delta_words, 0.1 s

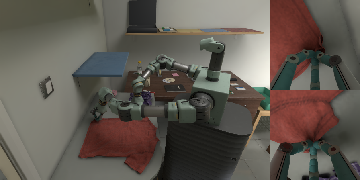R 9 748 1009, 0 100 0, -50 0 87, 0, tips 0 -15 144, 4 0 147, -5 -1 147. L -293 746 923, -36 93 2, -93 -36 5, 0, tips 0 6 148, 8 -4 147, -6 -3 148. Base. Camera 1543, -1 48 88, 100 2 0

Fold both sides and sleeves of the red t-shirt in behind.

R right 1 up 1 near 2 tipaway 0 open 27t500518489i469485472m532486473 L down 1 near 1 tipaway 0 open 35t500472481i470517475m531517472
